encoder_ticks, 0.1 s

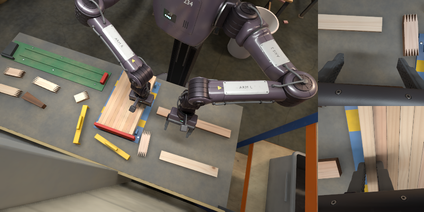R joints 93 4 -116 89 -64 3 -21, 427 32 77, 0 1 -100, 28 -96 -1, 18. L joints 92 61 -100 121 -76 -23 -16, 465 256 168, 33 9 -94, 27 -96 0, 92. Torso joints 797. Base. Camera 699 261 933, -35 -17 -92, -57 82 6
3104,2089,730,3057,1321,2086,1812,18,3096,2743,905,3422,1181,1786,1863,92,797,0,0,2048

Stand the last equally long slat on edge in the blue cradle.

3104,2087,731,3054,1319,2088,1812,33,3096,2743,905,3422,1181,1786,1862,92,797,0,0,2048
